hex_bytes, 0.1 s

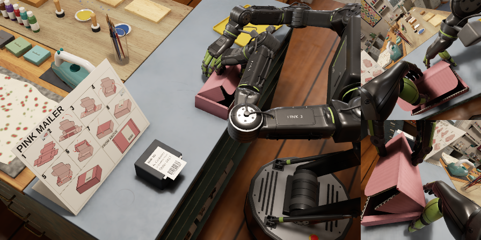R 151 1045 1064, 5 98 -18, -84 -6 -53, 96, tips 15 -12 123, 21 106 124, 4 106 125, -13 107 122, -27 101 104. L 179 953 962, 1 100 6, 87 2 -49, 52, tips 15 -13 125, 21 -79 125, 4 -80 125, -12 -80 122, -27 -82 109. Base. Camera 1955, -1 79 61, 100 1 0

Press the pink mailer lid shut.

8008008008008008000008008008008008008008008008008008008008008008008057D482A7CD8027FF7AB800800800800800800800800800800800800800800800800800800
